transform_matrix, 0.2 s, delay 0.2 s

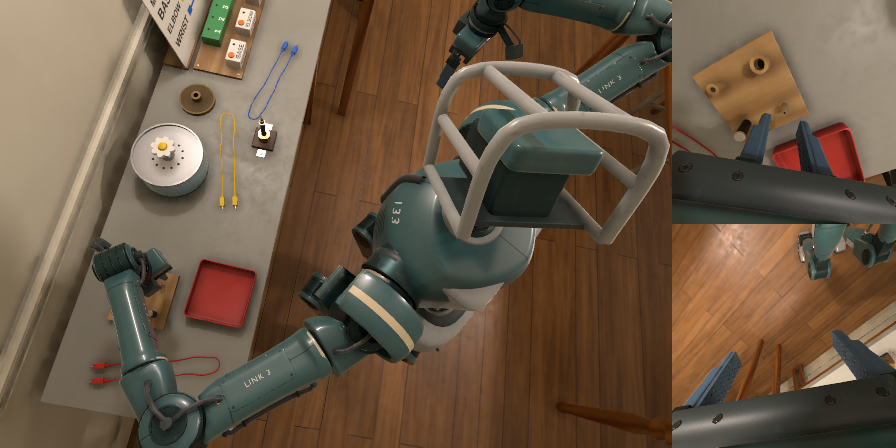R 233 -345 300, 0 0 -100, 0 100 0, 110. L 430 428 81, 0 0 -100, -15 -99 0, 32. Base. Camera 117 338 1026, 10 -29 -95, -75 -65 12
right matrix: -1.000 0.000 0.000 0.233 0.000 1.000 0.000 -0.345 0.000 0.000 -1.000 0.300; gripper: 0.110
left matrix: 0.988 -0.153 0.004 0.430 -0.153 -0.988 -0.001 0.428 0.005 0.001 -1.000 0.081; gripper: 0.032
base: 0.000 0.000 0.000

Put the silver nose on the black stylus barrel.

left matrix: 0.993 -0.119 0.004 0.431 -0.119 -0.993 -0.002 0.428 0.004 0.002 -1.000 0.070
